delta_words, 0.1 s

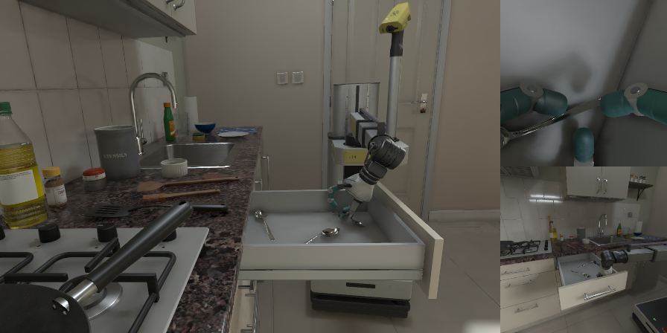R 272 410 948, -46 83 31, 13 -29 95, 30, tips 0 -23 133, 20 12 132, -20 11 133. Camera 1198, -1 25 97, 100 4 0

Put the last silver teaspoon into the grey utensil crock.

R down 6 near 1 tipnear 1 tipright 2 open 1t500500500i500500500m500500500
